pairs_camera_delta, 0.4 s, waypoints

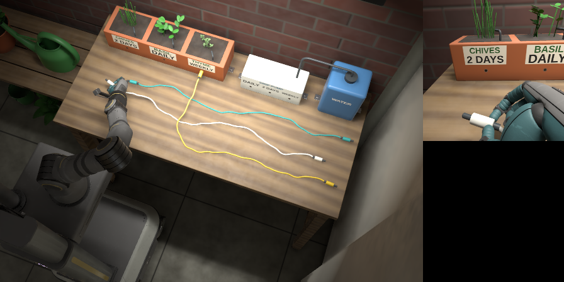R -381 -217 1900, -56 -14 82, 63 -72 31, 2, tips 15 28 91, 15 48 93, 6 37 54. Base. Camera 2570, -1 -38 -93

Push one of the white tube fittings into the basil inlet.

position x=+55 y=-12 z=-4 rotation rx=-1.8 ry=+9.1 rz=+18.6 grip=-2 thumb thumb_x=+1 thumb_y=+11 thumb_z=-5 index index_x=+3 index_y=-12 index_z=-7 middle middle_x=+0 middle_y=+1 middle_z=-2 | base forward=+0 left=+0 turn_left=+0.0
